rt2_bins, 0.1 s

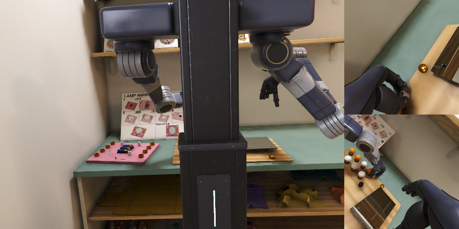R 418 -311 255, 14 3 -99, 96 26 14, 96, tips 15 -12 123, 21 106 124, 4 106 125, -13 107 122, -28 104 102. L 623 -127 36, 0 0 -100, -90 44 0, 6, tips 14 -35 124, 25 -55 126, 6 -58 125, -10 -40 64, -21 -39 57. Base. Camera -778 53 460, 98 6 -20, 5 -100 -6

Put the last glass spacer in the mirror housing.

0 128 128 128 128 128 128 0 128 128 128 128 128 128 128 128 128 128 128 128 128 128 128 127 129 141 128 128 132 255 128 128 128 128 128 128 128 129 128 128 128 126 128 127 126 128 128 128
